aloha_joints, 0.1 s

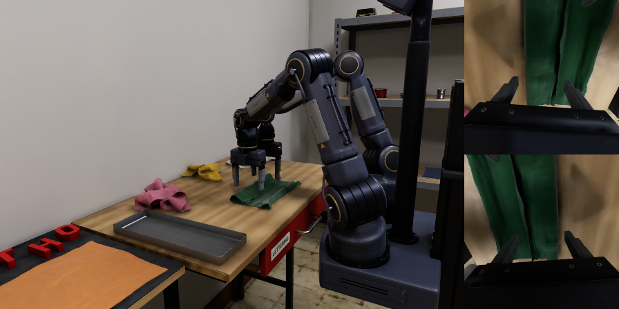R joints -41 31 -23 98 -8 61 -65, 442 -80 846, 0 0 -100, 100 0 0, 84. L joints -46 34 -25 95 -5 62 -64, 440 49 844, -1 0 -100, -100 0 1, 84. Torso joints 358. Base. Camera -106 1013 1219, 52 -82 -24, -85 -53 -3
[-0.794, 0.600, -0.439, 1.660, -0.087, 1.075, -1.119, 0.77, -0.711, 0.537, -0.399, 1.702, -0.145, 1.060, -1.140, 0.76, 0.358, 0.000, 0.000, 0.000]

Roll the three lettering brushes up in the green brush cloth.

[-0.783, 0.616, -0.435, 1.674, -0.085, 1.043, -1.122, 0.77, -0.701, 0.553, -0.395, 1.720, -0.144, 1.025, -1.142, 0.76, 0.358, 0.000, 0.000, 0.000]
